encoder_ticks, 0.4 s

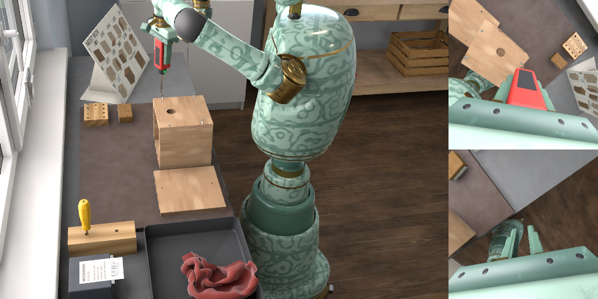R joints 131 66 -124 113 132 -98 72, 423 -341 286, 2 2 -100, 0 -100 -2, 20. L joints 128 13 -111 87 150 -96 144, 471 35 365, 4 1 -100, 76 -65 2, 42. Torso joints 368. Base. Camera 33 1635 1215, 10 -80 -59, -98 -17 6
3534,2794,637,3330,3549,930,2871,20,3502,2192,784,3035,3750,954,3691,42,368,0,0,2048

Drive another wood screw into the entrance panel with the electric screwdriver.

3536,2793,637,3330,3551,929,2872,20,3489,2192,777,3042,3744,960,3690,32,367,0,0,2048
